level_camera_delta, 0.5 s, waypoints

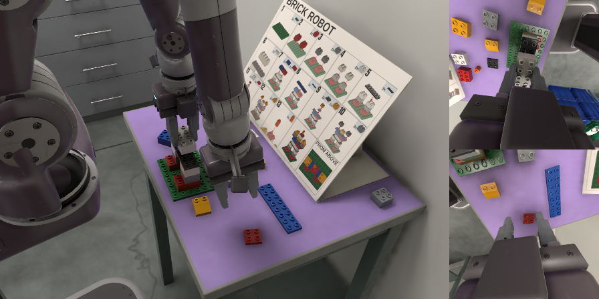R 32 562 510, 13 99 8, 94 -15 32, 46. L -75 540 646, 0 100 1, -92 0 -39, 30. Base. Camera 649, 1 67 75, 100 -2 0

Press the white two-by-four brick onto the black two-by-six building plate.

R500500500500500500500 L501506494499503500470 B500500500
